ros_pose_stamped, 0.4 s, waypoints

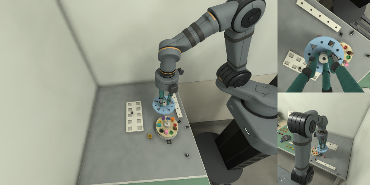R 493 -77 154, 1 -1 -100, -97 24 -1, 28. Base. Camera 597 338 711, 3 -67 -74, -100 5 -9
pose: {position: {x: 0.4927, y: -0.0773, z: 0.1541}, orientation: {x: -0.616, y: 0.788, z: -0.005, w: 0.002}}
gripper: {position: 0.0276}
base: {forward: 0.0000, left: 0.0000, turn_left: 0.000}

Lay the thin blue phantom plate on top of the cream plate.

pose: {position: {x: 0.4864, y: -0.0154, z: 0.1637}, orientation: {x: -0.754, y: 0.657, z: -0.005, w: 0.000}}
gripper: {position: 0.0181}
base: {forward: 0.0000, left: 0.0001, turn_left: 0.000}
